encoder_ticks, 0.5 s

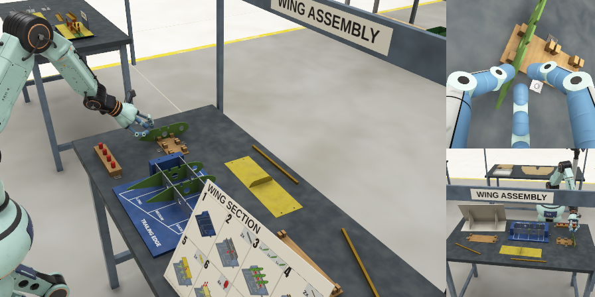R joints -25 28 116 55 -24 53, 554 188 79, 71 0 -71, 0 -100 0, 17, tips 0 -16 147, 15 8 147, -14 8 147. Torso joints 264. Base. Camera 63 -1226 939, 43 72 -54, 86 -50 1
1763,2363,3368,2675,1771,2651,17,0,-16,147,15,8,147,-14,8,147,264,0,0,2048

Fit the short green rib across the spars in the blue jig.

1762,2411,3364,2603,1744,2732,2,0,-10,147,6,3,147,-9,5,147,264,0,0,2048
